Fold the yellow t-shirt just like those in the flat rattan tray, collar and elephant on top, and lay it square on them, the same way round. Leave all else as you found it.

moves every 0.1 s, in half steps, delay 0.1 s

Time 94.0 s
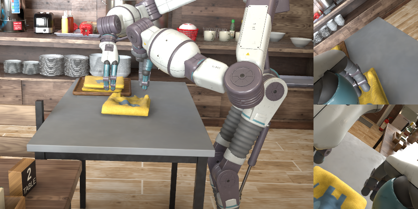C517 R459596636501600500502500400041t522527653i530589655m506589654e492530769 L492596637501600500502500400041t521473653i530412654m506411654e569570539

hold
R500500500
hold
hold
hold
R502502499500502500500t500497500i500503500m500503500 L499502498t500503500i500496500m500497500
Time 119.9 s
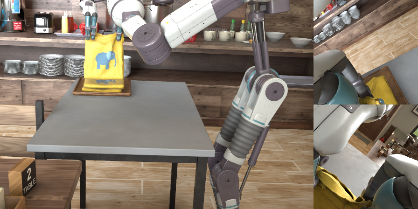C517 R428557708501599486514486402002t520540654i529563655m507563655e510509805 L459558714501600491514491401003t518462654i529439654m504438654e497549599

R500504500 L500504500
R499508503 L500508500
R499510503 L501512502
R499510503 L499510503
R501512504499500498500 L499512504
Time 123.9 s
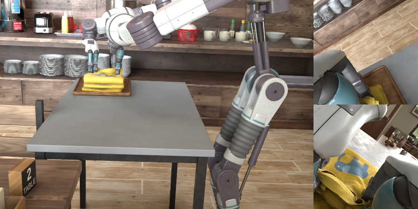C517 R424605741503598480514479403002t520540654i529563655m507563655e517526804 L455606749502599485514484402003t518462654i529439654m504438654e491540624

hold
R499502504t503526491i499485494m500493496 L499500504t506472491i500514494m502506497e495492504
R499500509t502507497i500504500m499510499 L499500509t504491497i501491501m501489500e492484507
R497500511t501484500i501524501m499530502 L499500511t503513499i500473501m500475501e489478510
R499500509t501476500i501532500m500533501 L499500509t503522500i499469501m501472501e490480508
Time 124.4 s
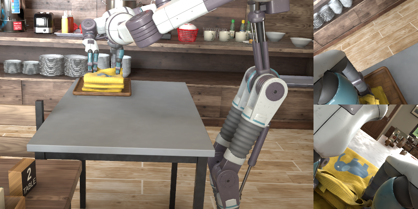C517 R424605743503598480514479403013t521540653i529571656m506575655e517525804 L455606750502599485514484402013t520460652i531428656m505426655e489538625

R499500509t501474500i501528499m500523499 L499500509t502526500i499475498m501480499e492486509
R499500509t500487500i500516499m500510498 L499498509t500513500i500485498m501486499
R499498509t500497500i500505499 L501498510t500503500i500494499
R501500508 L501498510
R501498508 L501500508
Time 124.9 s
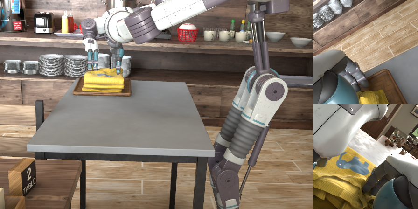C517 R424605745503598480514479403061t521517653i530598655m506598655e517525805 L455606752502599485514485402061t522483653i530402654m506402654e488536627

R498498507 L498500507
R498498507 L497498505
R500500506 L499498504
R500498506 L499498504
R499498504 L500498506
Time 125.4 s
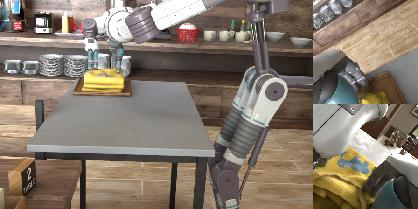C517 R424604747503598480514479403061t522517653i530598655m506599655e517525805 L455606754502599485514485402060t522482653i530402654m506402654e489536629

R499498504
R499498504 L501498504
R499498504 L501498502
R499496504 L501496502
R501494502502502499500 L500494500
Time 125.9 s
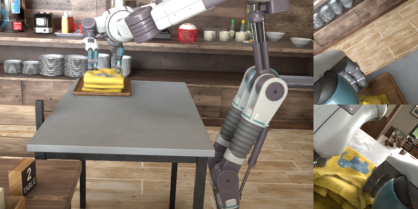C517 R424604748503598480514479403061t522517653i530598654m506599655e517525805 L455605754502599485514485402060t522482653i530402654m506402654e489535630

R501492502504502501500 L501492502502500499500
R501488502 L500488500
R501486502504500501500 L500484500503500501500
R501482502 L500482500503500501500
R500480500504500501500 L500482500504500501500
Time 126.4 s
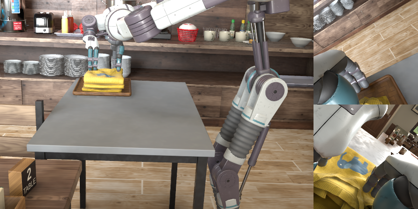C517 R424601748503598483513483402061t522517653i530598654m506599655e518523807 L455602755502599486514486402060t522482653i530402654m506402654e488535628

R500480500504500501500 L499482498
R499480498504500501500 L501480497504500499500
R499478496506502500500e499480509 L501476496504502501500e491486484
R499476496506502500500e499478511 L499476492506502500500e487478479
R500472494507502502500 L501472489506504500500
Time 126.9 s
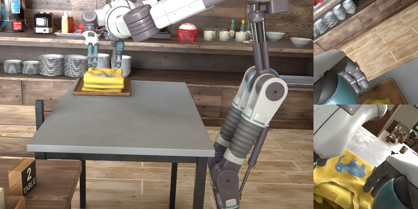C517 R424595748502599488512487402061t522517653i530598654m506599655e518519809 L455597754501599490513490401060t522482653i530402654m506402654e486532625

R501470491507502502500 L502470487506502500500
R501470489506504500500 L503470484504502501500
R499468490506504500500 L501468485504502501500
R498478494 L499480490
L499494496502502499500
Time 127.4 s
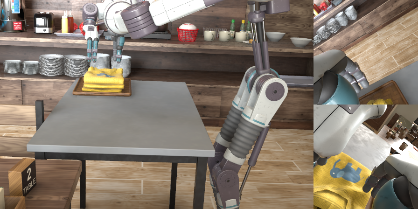C517 R424588746501600493510493401061t522517653i530598654m506599655e519515811 L455589751500600494511494401060t522482653i530402654m506402654e485530618

hold
L500500500
L500498500
R501500496t500505500i500497500m500496500 L501500497t500494500i500503500m500503500
R501504491502500499500t500509500i500493500m500492500 L501504491t500491500i500507500m500507500
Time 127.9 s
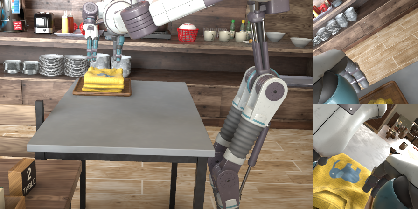C517 R424588746501600493510493401059t522518653i530598655m506598655e519515811 L455590751501600495511495401059t522481653i530403654m506402654e485531618

R499508485t500511500i500490500m500490500 L501508485502500499500t500489500i500510500m500510500
R499510484503500501500t500504500i500494500m500494500 L502510480t500496500i500505500m500506500
R500512479504500501500t500503500i500495500m500495500 L503512478503500501500t500497500i500505500m500505500
R501514477504500501500t500499500i500499500m500499500 L505514475503502501500t500501500i500501500m499500500
R500518475504502501500t500506499i500496499m500497499 L506518473504502501500t500495499i500504500m500502500
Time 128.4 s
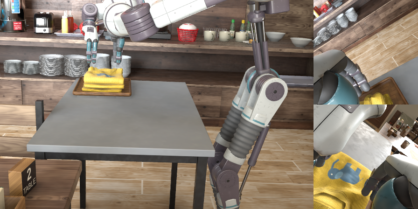C517 R424591742501600496510496401040t522527654i530588655m506587655e517516809 L456592746500600496510496401040t522472653i530412654m506412654e486533613

R501522477506502500500t500501500i500499500m500498500 L504522473t499500500i500501500
R500524479t500502500m500499500 L502524480504500501500t500499500m500501500
R498524488504500501500t500509498i500495499m500497499e491502492 L501526489t500491499i500506499m500503500e506510485
R499528498t500501500i500499500m500500499e496502495 L500530494502502499500t500499500i500501500m500501500
R498526501503500501500m500501500 L500528500t500497500i500502500m500501500
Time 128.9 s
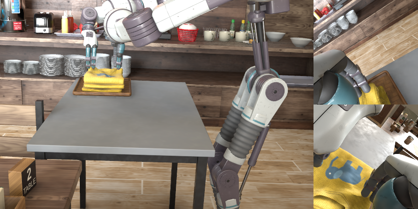C517 R423597738500600500509500400029t522534652i530583654m506584654e516518807 L456598742500600499509499400030t522466653i530417654m506414654e488536608

R501526504 L501526504t500504500i500497500
R501526504 L500526506498500501500t500502500i500498500
R500520506 L498522507
R497516505 L498518507
R498514507 L499514504
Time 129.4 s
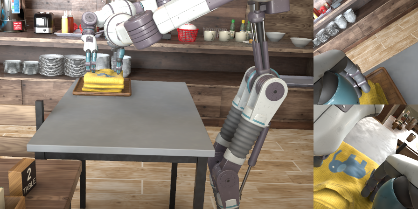C517 R423602739500600500509500400035t521531653i530585654m506586654e515520806 L456604743500600498509498400034t521469653i530414654m506414654e489539610

R500512506 L499512504
R499508504 L499508504
hold
hold
hold
hold
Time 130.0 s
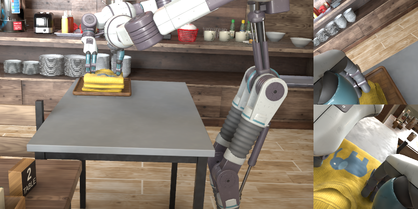C517 R423604740500600500509500400035t521530653i530586654m506586654e516521806 L456606744500600498509498400034t521469653i530414654m506414654e490539611

L500502500
R501504502 L500504500
R501506502 L500506500
R500508500 L500506500
R499506498 L500506500
R500506500 Li500500501
hold
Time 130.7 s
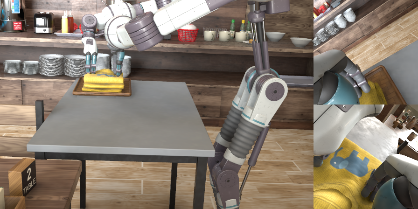C517 R423605740500600500509500400035t521530653i530586654m506586654e516521805 L456607744500600498509499400034t521469653i530414654m506414654e490540611

R500504500 L498502501t500501501
L498504501
R500504500 L500504500
Rt500499500 L500504500
R498504501i500500501
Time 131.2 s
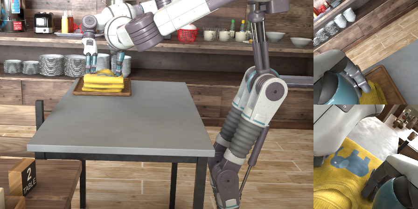C517 R423606740500600500509500400035t521530653i530586654m506586654e516522805 L456607744500600498509498400035t521470654i530414655m506414654e490540611

Lm500500501
R500504500 L500504500t500500499i500500499
hold
Lm500499500
Ri500501499
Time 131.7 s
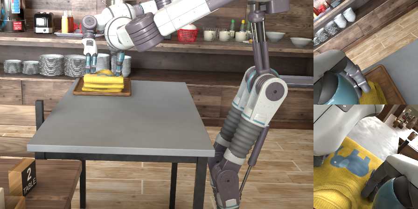C517 R423607740500600500509500400036t521530653i530585655m506586654e516522805 L456608744500600498509498400035t521470653i530415654m506414655e490541611

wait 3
Lt500500501
hold
Rt500501500
Ri501500500
Li500499501
Lt500501500
Ri500500501
Rt499500500 Lm500500499
hold
Ri499499500
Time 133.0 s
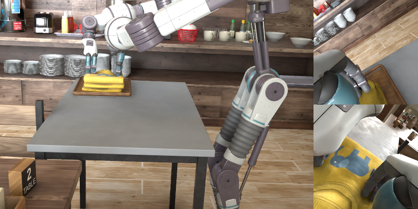C517 R423607740500600500509500400035t521531653i530585655m506586654e516522805 L456608744500600498509498400036t521470654i530414655m506414654e490541611

Li501501499
hold
Rt500499500 Lm500500501
hold
Li499499501
Rt501500500i500500499 Lt500500499
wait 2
Ri500501500
Li500501499
hold
R500502500 L500502500
R500506500 L500506500t500501501i500499500m500501500
Lt500498500i500502500m500502499
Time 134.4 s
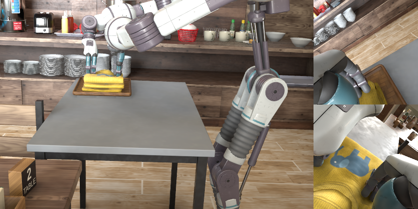C517 R423607740500600500509500400036t521530653i530586654m506586654e516522805 L456608744500600498509498400035t521470653i530415654m506414655e490541611

R500506500 L500506500t501494499i500504499m500503499
R498506501t500501500 L498506501t501493498i500505499
Ri500500501 Lt500496500i500502500
R500506500m500499500 L500506500t500500501
R500504500 Lt500502501i500499501
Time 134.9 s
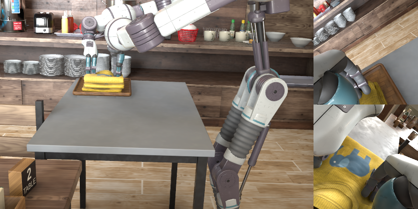C517 R423608740500600500509500400035t522531653i530586655m506586654e515522805 L456609744500600498509498400027t522465652i530419654m506417654e491541612

Ri501500500 L500504500t500501500
R500504500 L500504500m500501500
R498506501m500500501 L500506500t500501500m500501501
hold
Rt499499500
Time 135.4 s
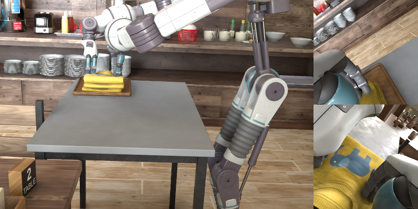C517 R423608740500600500509500400034t522531653i531585655m506586655e515523804 L456610744500600499509499400028t522466653i530418654m506418654e491542612

R500504500 L500504500
R500506500i499501500
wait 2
Rm500500499
Rt500500501
hold
Rm500501500 Lt500501500
Rt500495500i500505500m500505500 L501504502t500503500i500498500m500499500
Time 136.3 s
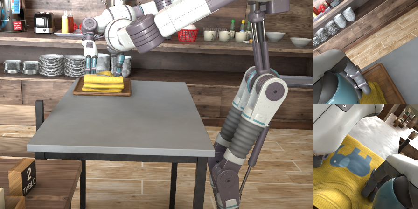C517 R423609740500600500509500400035t521530654i530586655m506586654e515523804 L456610744500600499509499400028t522466653i530418654m506418654e491542612

R499504503t500491500i500510500m501510500 L501504504t500507500i500493500m500494500
R497504505t501489499i500511499m501510500 L502504506t500510501i500489500m500489500
R498504507t501491499i500509499m500508500 L502502506t500510501i500489501m500489501
R497504505t500493499m500505500 L502502506t500509501i500491501m500490501
R497504505 L502502506t500508500i500492500m500492500
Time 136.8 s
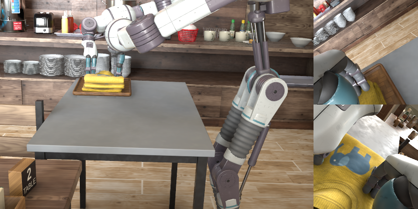C517 R423609741500600500509500400054t522522653i530596654m506596654e515523804 L456610745500600498509499400047t521475653i530408655m506408654e491542613

R497504505t500501500 L502504506t500507500
R497504505t500509500i500496501m499498501 L502504506m500495500
Rt501517498i500490500m499494500 Lm500497501
R498506501t501521496i500486499m500492499 Lt501499500
R500504500t501515497m500493498 L500504500t501493500i500503500m500501500
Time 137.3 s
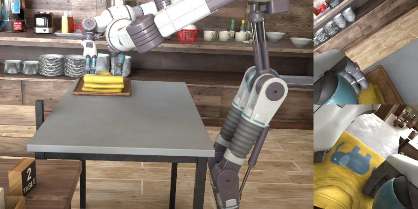C517 R422609742500600500509500400034t522536651i530588654m506592654e515523804 L457610746500600498509499400055t521479653i530404654m506403654e491542614

R500504500t500505500i500495500m500495500 Lt501488499i500506500m500503500
Rt500497502i500500501 Lt501486498i500508499m500504499
Rt499495502 Lt501490499m500504500
Rm500498500 Lt501497500i500503500m500503500
Rt500497501 L500504500t500501501
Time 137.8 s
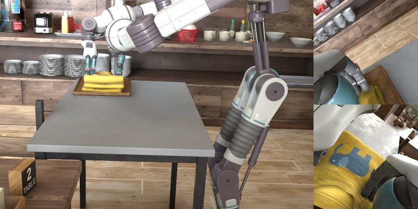C517 R422609742500600500509500400028t522538652i530585654m506587654e515523804 L457610746500600499509499400036t522466652i529411654m506409654e491542614

Rt500497501i500501500 Lt500503501
Lm500502501
hold
Rt500498501m500500501
Lt500501500
R500500500t500498500i500501500 L499500498
R500494500m500499500 L499496498
R501488502 L499490498
R501484502 L500486500499500498500t500501501
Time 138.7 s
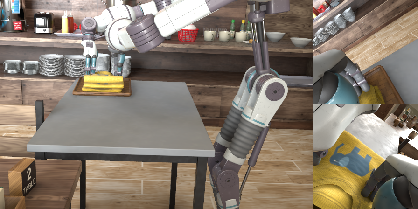C517 R422608742500600500509500400031t522535652i530586654m506587655e515523805 L457609746500600499509499400037t521468653i529412654m506410655e491542613

R500480500t500499501 L500482500i500499501
R500476500 L500480500
R500474500 L499478498i500500501m500501500
R500472500 L499474498t500499500i500502500
R500472500500502500500t500493500i500502501m500502500 L499470498499498498500t500503500i500501500
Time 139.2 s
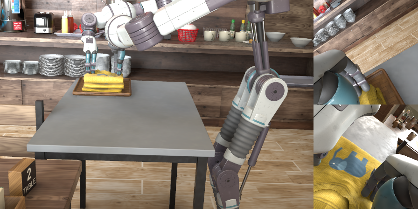C517 R423602742500600500509500400032t522534653i530586654m506586655e516520806 L457604746500600498509498400038t521469654i529411655m506411655e490539613

R500472500t500490500i500506501m500506500 L500468500t500507500i500497500m500497500
R501474502496502499500t500490500i500507500m500507500 L503468495t500509500i500494500m500494500
R501476504487502500500t500494500 L504466486500496500500m500495500
R504480511480504498500 L504462467500492500500
R507482515477506499500e520502517 L509460449500490500500e495484441
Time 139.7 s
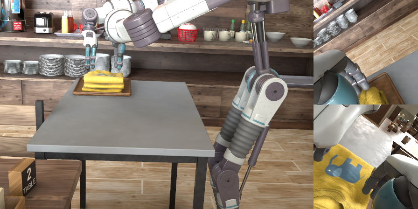C517 R423596742500600493507493400050t521523653i530593654m506593655e518519809 L457595743501600498512498401052t521478654i529406655m506406655e488536608

R508484518477508499500 L514464432502490499500e500486422
R511486520477508499500 L515470424502490499500
R513494519474506498500 L517480423502492499500
R511498520472506499500 L513490429500492500500
R514506517472506499500 L513498437499492498500
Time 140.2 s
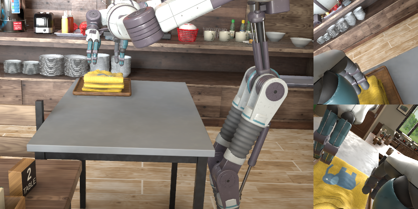C517 R425592746500596472501472404051t521523653i530594654m506594655e525522812 L461589725500600500520500402052t521478654i529406655m506406655e490535589

R518508517473508500500 L511502442499494498500
R519508515473506502500 L510500446499494498500
R521508514475506502500 L509500449
R520510510479504500500 L509502455499496498500
R518512509483504499500 L509502461500496500500e511492463
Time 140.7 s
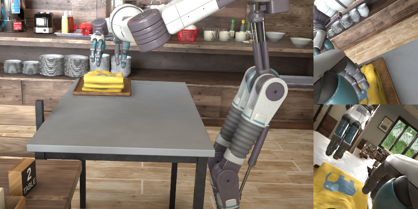C517 R430594749498588452497452412051t521523653i530594654m506594655e532527815 L463589712501600500525500403052t521478654i529406655m506406655e495536576

R515510506485504501500 L506502467498496501500e509492470
R515510506487504500500 L506500473498496501500
R513508506487502500500 L505500475
R512508505489502499500 L506500479499498498500
R507506502492502501500 L503500484
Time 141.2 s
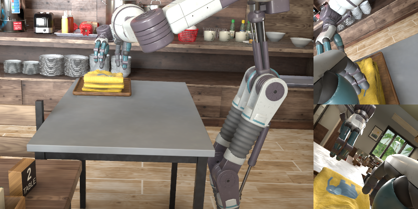C517 R433595750496582443494442418051t521523653i530594654m506594655e536531815 L464589705501600499528499404052t521478654i529406655m506406655e497535569

R504504501 L501502491
hold
hold
Ri500499500m500499500
R499498498502500499500t500497500i500503500m500503500 L497500505
R498494494506498498500t500493500i500506500m500506500 L496502508
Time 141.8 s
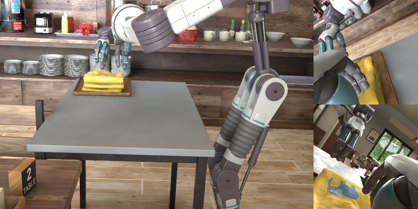C517 R434596750496581441494441419051t521522653i530594654m506594655e537531815 L465589704501600499528499404052t521478654i529406655m506406655e498534568

R498492492506498500500t500490500i500510500m500510500 L494502508
R498492492506500500500t500489500i500511500m500511500 L494502508501502502500
R499494492506500500500t500489500i500511500m500511500 L495502510
R499492490508500499500t500489500i500511500m500511500 L495502512
R499492490508500499500t500489500i500510500m500511500 L495502512500502500500
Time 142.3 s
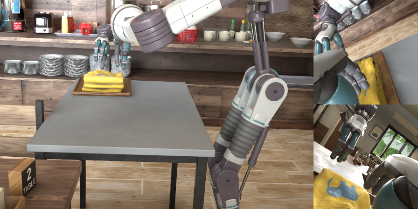C517 R433594748496584446494446416084t521506653i530610655m506610655e536529816 L463589706500600499527499404052t521478654i529406655m506406655e497535571

R499490490508500499500t500489500i500510500m500511500 L494502513
R498490488510500499500t500489500i500509500m500511500 L494502515500504500500
R498490486512500498500t500489499i500511500m500511500 L492504515
R499490484512500498500t500491498i500509499m500509499 L492504515500504500500
R496490482513500500500 L492504515
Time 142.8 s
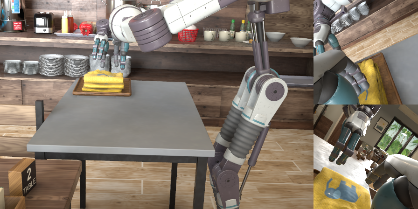C517 R433592745497589454494454411118t521489653i530628654m505628655e536526817 L462590710501600499524499403052t521478654i529406655m506406655e495535574

R496490480515500499500m500503500 L493504517503504501500
R498490480516500499500 L493506517
R497490478516500499500 L492508515501504502500
R498492475516498499500 L492506515500504500500
R498498475518498498500 L494506515500504500500
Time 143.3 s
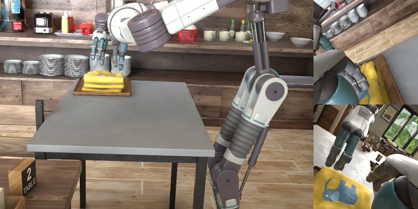C517 R432590740498594467494467406119t521486652i530629654m505631655e533522818 L460592714500600500521500402052t521478654i529406655m506406655e494536578

R498498473518500498500 L495508512500504500500
R497502472518500498500 L495508510
R496502468516500499500 L495508510500502500500
R495506466516500499500e475488489 L497508509500504500500
R498510467516500499500 L496510508
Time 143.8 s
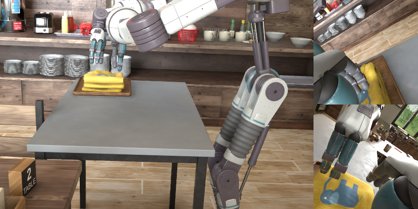C517 R432591734499598482494482402119t521486652i530629654m505631655e528520816 L459593717500600500518500402052t521478654i529406655m506406655e493536582

R498514469516500499500 L496510508
R499516471516500499500 L498510507500502500500
R498514475517500501500 L498510507
R498516482516500499500 L499512503501502502500
R498514488513500500500 L498514501
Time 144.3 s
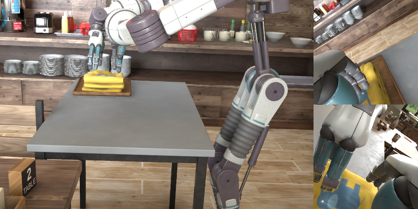C517 R431595728500600497493497400119t521486652i530629654m505631655e523519812 L458596718500600500517500401052t521478654i529406655m506406655e493537584

R500516494508500499500 L500516500e500500500
R499516498 L500514500
R500518500 L500516500
R500518500 L500518500
R500518500 L500518500
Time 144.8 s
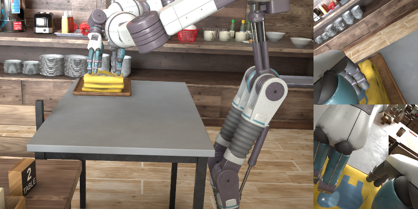C517 R431599727501600500493500400119t521486652i530629654m505631655e521520810 L458600718500600500516500401052t521478654i529406655m506406655e493538584

R500516500 L500516500
R500516500 L500516500
R500516500 L500516500
R500514500 L500516500
R502514499 L499514498
